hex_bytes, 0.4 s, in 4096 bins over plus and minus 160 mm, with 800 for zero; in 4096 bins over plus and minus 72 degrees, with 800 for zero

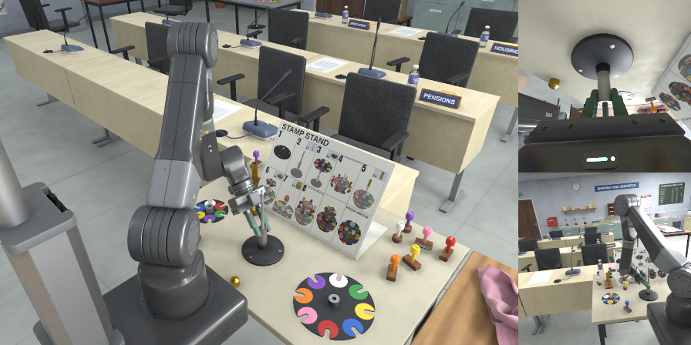R -4 770 858, 39 76 -51, 79 0 61, 24. Base. Camera 850, -1 55 83, 100 2 0

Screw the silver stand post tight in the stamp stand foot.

7FD7FF8059277F5952FEE800800800
